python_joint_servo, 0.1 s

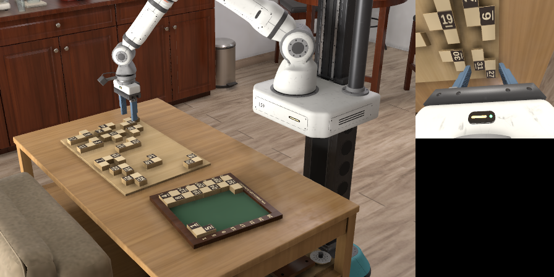R joints 41 49 93 0 38 -41, 497 -384 50, 0 1 -100, -1 -100 -1, 64. Torso joints 562. Base. Camera 1389 1277 835, -54 -72 -43, -80 60 -2
arm.servo_j([0.723, 0.862, 1.627, 0.009, 0.657, -0.718])
arm.gripper.move(0.064)
torso.move(0.562)
base.move(0.000, 0.000, 0.000)

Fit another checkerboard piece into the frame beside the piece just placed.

arm.servo_j([0.724, 0.879, 1.625, 0.009, 0.642, -0.721])
